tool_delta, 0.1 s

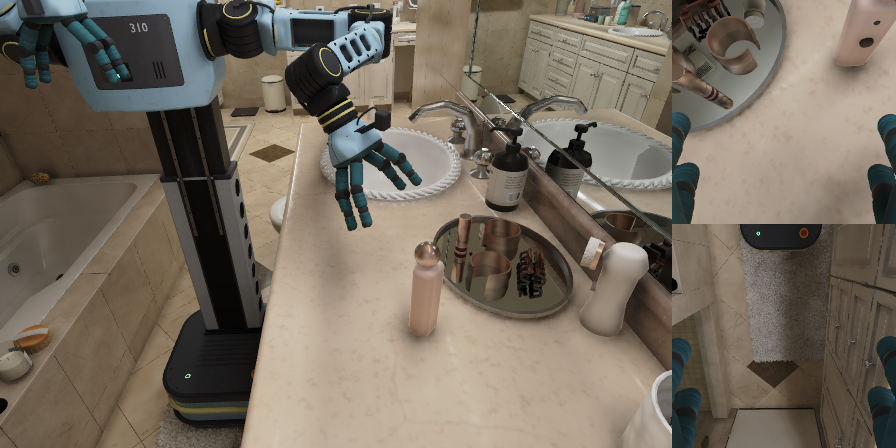R -425 132 679, 0 100 0, 100 0 1, 112, tips 19 -66 131, 19 66 131, -19 66 131, -19 -66 131. L 62 322 568, 46 84 -29, -67 11 -73, 112, tips 19 66 131, 19 -66 131, -19 -66 131, -19 66 131. Camera 1420, -2 54 84, 100 5 0

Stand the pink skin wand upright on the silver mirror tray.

R500500500500500500500 L540551496497536491500t500500500i500500500r500500500
